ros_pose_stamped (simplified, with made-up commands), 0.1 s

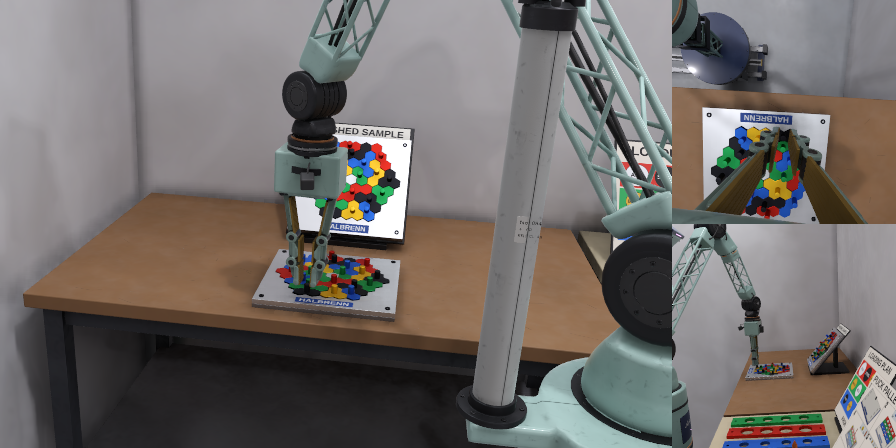R 410 514 65, 0 0 -100, 9 100 0, 19. Base. Camera -825 350 609, 94 9 -34, 11 -99 5
pose: {position: {x: 0.4103, y: 0.5137, z: 0.0645}, orientation: {x: 0.046, y: 0.999, z: 0.001, w: 0.002}}
gripper: {position: 0.0190}
base: {forward: 0.0000, left: 0.0000, turn_left: 0.000}

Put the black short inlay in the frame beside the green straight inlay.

pose: {position: {x: 0.4202, y: 0.5081, z: 0.1025}, orientation: {x: 0.046, y: 0.999, z: 0.000, w: 0.001}}
gripper: {position: 0.0590}
base: {forward: 0.0001, left: 0.0000, turn_left: 0.000}
